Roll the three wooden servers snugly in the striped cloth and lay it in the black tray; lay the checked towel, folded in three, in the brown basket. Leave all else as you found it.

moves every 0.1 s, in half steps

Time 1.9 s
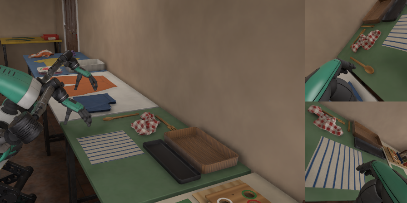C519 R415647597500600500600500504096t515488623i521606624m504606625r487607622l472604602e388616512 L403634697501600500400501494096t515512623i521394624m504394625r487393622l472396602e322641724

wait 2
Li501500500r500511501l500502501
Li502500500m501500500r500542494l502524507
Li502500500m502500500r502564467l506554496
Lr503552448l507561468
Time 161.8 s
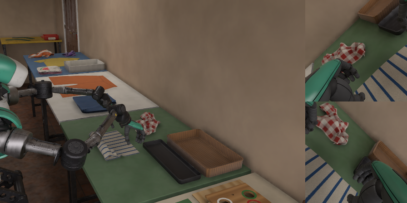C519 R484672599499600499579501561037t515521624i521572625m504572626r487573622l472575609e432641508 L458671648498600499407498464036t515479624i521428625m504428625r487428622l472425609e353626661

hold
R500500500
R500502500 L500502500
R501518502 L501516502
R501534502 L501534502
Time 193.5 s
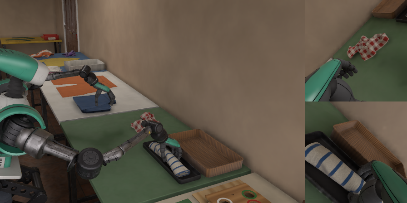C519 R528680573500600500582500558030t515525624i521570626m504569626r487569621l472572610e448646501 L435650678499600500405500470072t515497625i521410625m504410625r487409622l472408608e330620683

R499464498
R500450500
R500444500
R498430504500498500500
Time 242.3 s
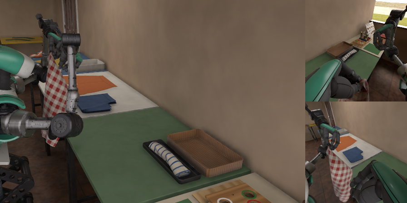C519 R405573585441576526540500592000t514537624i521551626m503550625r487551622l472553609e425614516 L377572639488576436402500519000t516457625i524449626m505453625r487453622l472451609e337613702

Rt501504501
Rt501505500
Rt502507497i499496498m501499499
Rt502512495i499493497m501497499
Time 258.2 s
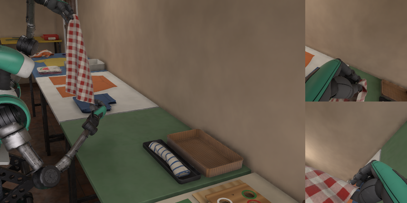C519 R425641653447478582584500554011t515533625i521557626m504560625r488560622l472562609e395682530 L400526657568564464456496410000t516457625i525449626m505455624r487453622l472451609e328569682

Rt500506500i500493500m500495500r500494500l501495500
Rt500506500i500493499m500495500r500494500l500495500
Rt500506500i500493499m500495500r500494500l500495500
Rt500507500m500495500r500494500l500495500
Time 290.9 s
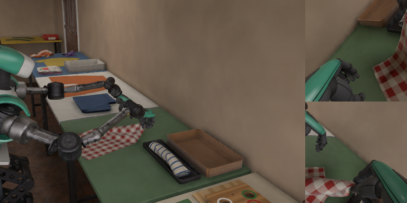C519 R496655611499594533560474576000t514543625i520553626m504551626r488547622l472549609e424640522 L469664666497600500401497483036t515479625i521428625m504427625r487427621l472426609e365633676

L498500501500500500500
hold
hold
hold
L515508480500504500500
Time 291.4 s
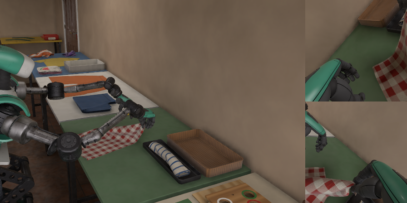C519 R496655611499594533560474576000t514543625i520553626m504551626r488547622l472549609e424641522 L469664666497600500401497483036t515479625i521428625m504427625r487427621l472426609e365633676

L528518459500506500500
L539526437500510497500
L542532434502510496500
L537540441500508497500e527494444
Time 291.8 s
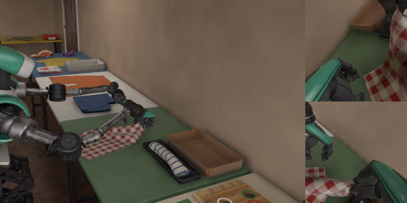C519 R496655611499594533560474576000t514543625i520553626m504551626r488547622l472549609e424641522 L477670655498600500401498489036t515479625i521428625m504427625r487427621l472426609e371632665

L528546456500506497500e522494454
L517546476e511498473
L507542489e505502488
L502526499
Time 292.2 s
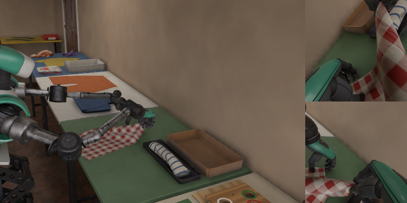C519 R496654611499594533560474576000t514543625i520553626m504551626r488547622l472549609e424640522 L481679649498600500400499492036t515479625i521428625m504427625r487427621l472426609e373632659

hold
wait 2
L499500498
L500506500
L500508500
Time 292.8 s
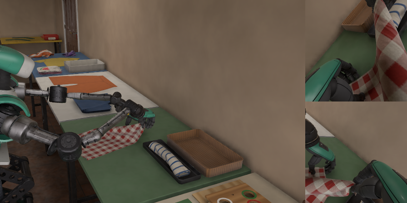C519 R496655611499594533560474576000t514543625i520553626m504551626r488547622l472549609e424641522 L481681649499600500400499492036t515479625i521428625m504427625r487427621l472426609e373632658

L498512501
hold
L498512501
hold
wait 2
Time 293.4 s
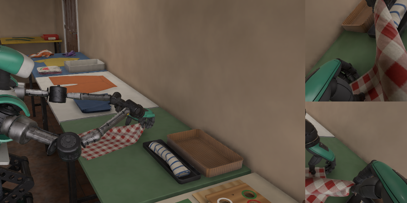C519 R496655611499594533560474576000t514543625i520553626m504551626r488547622l472549609e424641522 L481681649499600500400499492036t515479624i521428625m504427625r487427621l472426609e373632658

L496512501t500495500i500504500m500505500r500505500l500506500
L490512500
L487512500t500495500r500505500
L490512500t500495500i500505500m500505500r500505500l501505500
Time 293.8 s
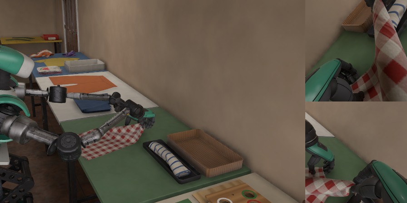C519 R496655611499594533560474576000t514543625i520553626m504551626r488547622l472549609e424641522 L480681649500600500400500492029t515475624i521429625m504432625r487432621l472431609e372633661

L491512502t500496500i500505500r500505500l500505500
L491512502t500496500m500505500r500505500l500505500
L490512500t500495500i500507500m500505500r500505500l500504500
L490512500m500505500r500505500l500505500
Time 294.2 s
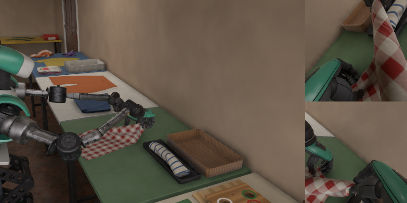C519 R496654611499594533560474576000t514543625i520553626m504551626r488547622l472549609e424641522 L479680649500600500400500492022t515470624i521430626m504437625r487438621l472437609e371634663

L490514500t500495500i500508499m500505500r500505500l500505500
L490514500t500495500i500510499m500505500r500505500l500505500
L490514500t500495500m500505500r500505500l500505500
L490514500t500495500i500508499m500505500r500505500l500505500
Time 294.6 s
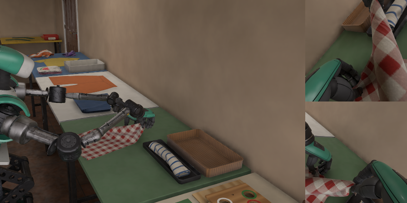C519 R496654611499594533560474576000t514543625i520553626m504551626r488547622l472549609e424641522 L478680648501600500400501492010t515464625i521435626m504444625r487444622l472443609e370635665

L491514502t500495500i500509499m500505500r500505500l500505500
Lt500495500i500509499m500505500r500505500l501505500
Lt500495500i500509499m500505500r500505500l501505500
L496512501t500493500i500509499m500506500r500504500
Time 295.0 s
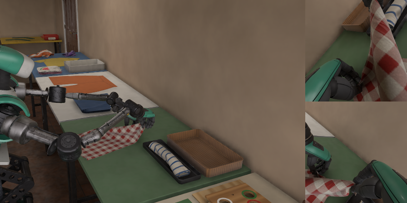C519 R496654611499594533560474576000t514543625i520553626m504551626r488547622l472549609e424641522 L477680648500600500400500492001t515460625i521442626m504448626r487450622l472449609e370635666

Lt500495499i500507499m500502499
L497514503t500498499i500507500
Li500507499
Lt500495498i499503499
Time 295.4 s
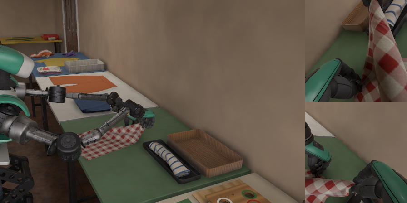C519 R496654611499594533560474576000t514543625i520553626m504551626r488547622l472549609e424641522 L477680648500600500400500492000t515461625i522446627m504448626r487453622l473451609e370635665

Lt501486495i499507497m500505498
Lt502476491i498512495m500507497
Lt503469487i498515493m501509496
Li498515493
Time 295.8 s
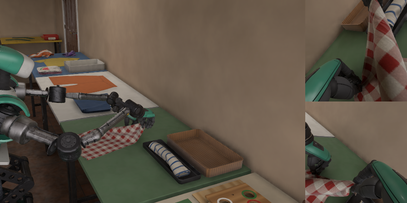C519 R496654611499594533560474576000t514543625i520553626m504551626r488547622l472549609e424641522 L477680648499600500400499492000t515460625i520447626m504449626r487453622l473451609e370635665

Lm501509496
Lt504469487
hold
L498504504
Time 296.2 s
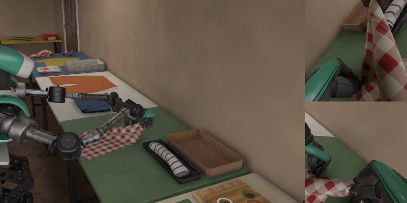C519 R496654611499594533560474576000t514543625i520553626m504551626r488547622l472549609e424641522 L477680648500600500400500492000t513458625i517445626m503448626r487453622l473451609e370635665

L498492504t505471487
L500480503
L500472500
L499478498
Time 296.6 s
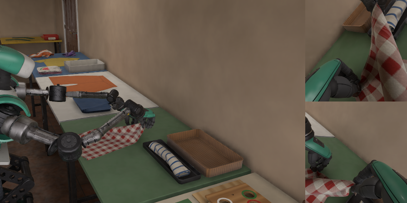C519 R496654611499594533560474576000t514543625i520553626m504551626r488547622l472549609e425641522 L477677649499600500400499492000t513458625i517445626m503448626r487453622l473451609e370633666

hold
hold
hold
hold
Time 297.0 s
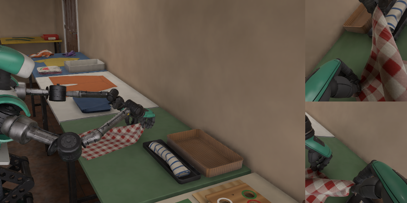C519 R496655611499594533560474576000t514543625i520553626m504551626r488547622l472549609e424641522 L477676649499600500400499492000t513458625i517445626m503448626r487453622l473451609e370633666

R498498501 L498496501
R494490505498504501500 L488482510497496497500
R489480512498510501500 L475464520496490495500
R483470517498514501500 L466450531495486494500
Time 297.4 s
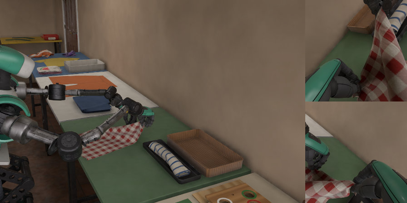C519 R495652613500595532564475573000t514543625i520553626m504551626r488547622l472549609e425640522 L474671651501600498401501488000t513458625i517445626m503448626r487453622l473451609e368633671

R481468518498516501500 L463444533495486494500
R481466518498516501500 L461442535495486494500
R481466518498516501500 L461442535493486495500
R480468519498516501500 L461440535493486495500e467482545
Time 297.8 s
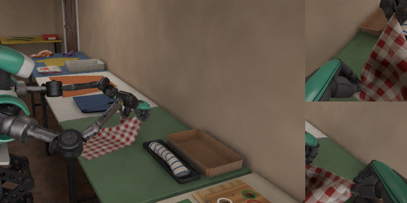C519 R491645616503595531572476565000t514543625i520554626m504551626r488547622l472549609e425637523 L466659658506600495403505477000t513458625i517445626m503448626r487453622l473451609e361632682

R480468519498516501500 L460440533493484495500
R479466522498516501500 L460434533494484492500
R478464523498518501500e508478516 L458430534494484492500
R478466526498518501500 L457428536494484492500
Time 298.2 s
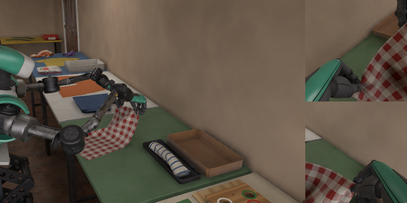C519 R487638621506595530580478556000t514543625i520554626m504550626r488547622l472549609e427634526 L458645665513599491407509466000t513458625i517445626m503448626r487453622l473451609e354628690

R482470528498518501500 L459432539494484492500
R495482538500516497500 L474444547494484489500
R511498545505516493500 L495464556497486484500
R529518548508510488500 L519498554500490482500e480506514
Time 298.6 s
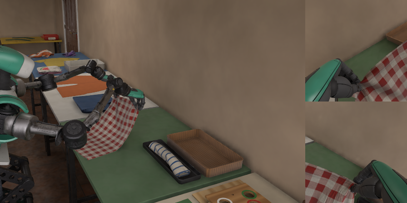C519 R487635629512594531585474546000t514543626i520554627m504550626r488547622l472549609e428632532 L454635675524597490412517455000t513458625i517445626m503448626r487453622l473451609e347626696

R544534544511504485500 L538528549504496483500e489514506
R551544541511500485500 L548544546506500482500
R555546538511500485500 L551546543506500482500
R553544539512500483500 L550544542506500482500
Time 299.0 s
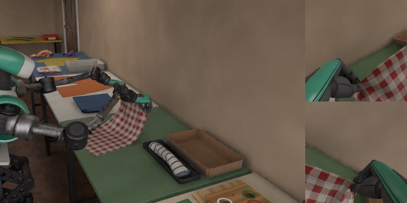C519 R499644638522590537582463543000t514542626i520554626m504550626r488547622l472549609e428636539 L465643685535593494415529456000t513458625i517445626m503448626r487453622l473451609e346630696

R552542538512500483500 L546544540506500482500
R543538530510500487500 L538538534506500485500
R533528522507500489500 L529528526505500488500
R519514510505500493500 L516514513
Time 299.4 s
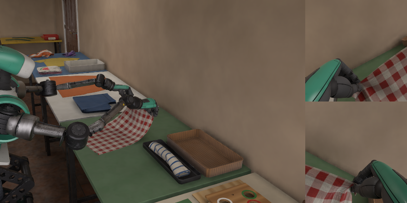C519 R507651644528586542579454541000t514542626i520554626m504550626r488547622l472549609e427640545 L472650691543590497418538457000t513458625i517445626m503448626r487453622l473451609e348635694

hold
L500498500
R499500498
hold
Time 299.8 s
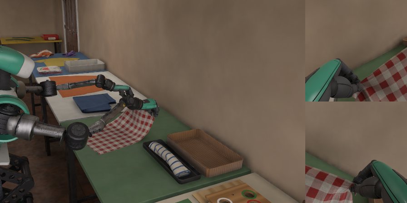C519 R507651644529585543578453541000t514542626i520553626m504550626r488547622l472549609e426640546 L472651692544590497419539457000t513458625i517445626m503448626r487453622l473451609e348635693

R500500500
hold
hold
hold
R477506485500494500500e501504470 L476506486500494497500
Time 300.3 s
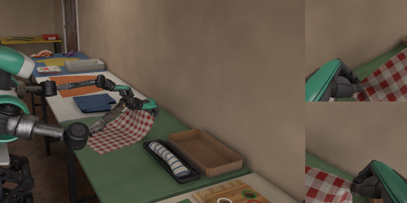C519 R507651644529585543578453541000t514542626i520553626m504550626r488547622l472549609e426640546 L472651692545590497419539457000t513458625i517445626m503448626r487453622l473451609e348635693

R453512471498490501500 L450514471502488496500
R430522456498484504500 L428522456503484495500
R418530448497482505500 L416528448502484496500e445528524
R419542445495486507500 L418544448500486500500e451526519
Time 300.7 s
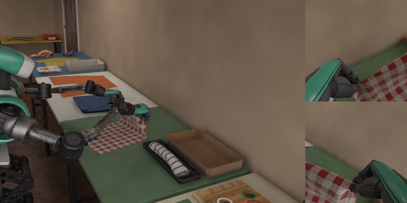C519 R492657635523587544574455550000t514542626i520553626m504550626r488547622l472549609e425644531 L457656683548588504425543449000t513458625i517445626m503448626r487453622l473451609e339641698

R426552447494490508500 L428554450498490504500
R434562451492494509500 L439562454496494508500
R441566453490498510500 L447566458495498509500
R450564458490500510500e481504451 L454562463493500511500
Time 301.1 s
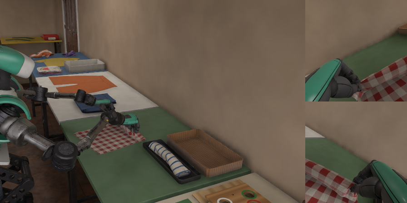C519 R479669625517590540575462554000t514542626i520553626m504550626r488547622l472549609e420648517 L445669674543590503425538445000t513458625i517445626m503448626r487453622l473451609e332647699

R459558466492500509500 L462556469493500511500
R468546474494500508500 L471546474495500512500
R476538481494500508500 L478538479495500509500
R488522489 L487520487
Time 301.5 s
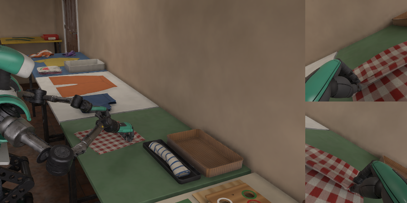C519 R473679620512593536577469555000t514542626i520554626m504550626r488547622l472549609e417649511 L439678669537593500423531444000t513458625i517445626m503448626r487453622l473451609e329650699

L495508497500500503500
R499500498498498501500
hold
L500498500
